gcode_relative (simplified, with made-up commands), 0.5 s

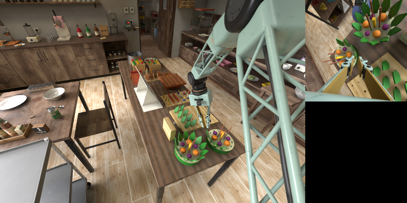R 711 299 121, -5 -41 -91, -8 91 -41, 17. Base. Camera 49 260 788, 62 45 -64, 59 -80 0

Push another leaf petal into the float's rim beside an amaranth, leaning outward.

G91 G1 X23.9 Y18.0 Z1.1 A8.3 B-2.9 C-37.7 S17.0
